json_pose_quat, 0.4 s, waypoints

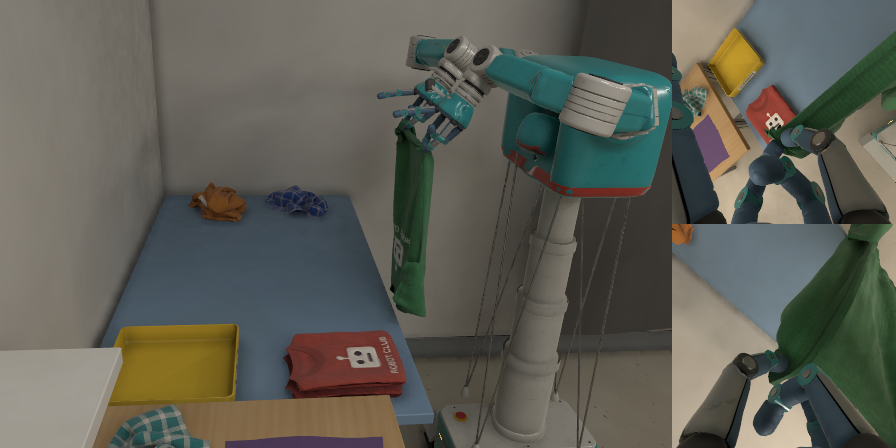R 462 7 451, 59 -1 -81, 2 100 0, 3, tips 0 -4 120, -17 0 79, 0 12 124, -98 0 106. L 469 215 452, 58 -1 -81, -2 -100 0, 2, tips 0 6 121, 99 0 106, 0 -9 124, 17 0 79. Base. Camera 846 1449 786, -14 -91 -38, -99 13 4
{"right": {"position": [0.462, 0.007, 0.451], "rotation": [0.311, 0.008, 0.950, -0.001], "gripper": 0.003, "thumb": [0.000, -0.004, 0.120], "index": [-0.017, 0.000, 0.079], "middle": [0.000, 0.012, 0.124], "ring": [-0.098, 0.000, 0.106]}, "left": {"position": [0.469, 0.215, 0.452], "rotation": [0.001, 0.952, -0.008, 0.306], "gripper": 0.002, "thumb": [0.000, 0.006, 0.121], "index": [0.099, 0.000, 0.106], "middle": [0.000, -0.009, 0.124], "ring": [0.017, 0.000, 0.079]}, "base": [0.000, 0.000, 0.000]}

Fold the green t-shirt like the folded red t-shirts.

{"right": {"position": [0.462, 0.007, 0.452], "gripper": 0.000, "thumb": [0.000, -0.001, 0.118], "index": [-0.017, 0.000, 0.080], "middle": [0.000, 0.001, 0.118]}, "left": {"position": [0.469, 0.216, 0.452], "gripper": 0.000, "thumb": [0.000, 0.000, 0.118], "index": [0.098, 0.000, 0.106], "middle": [0.000, -0.003, 0.120], "ring": [0.017, 0.000, 0.080]}}
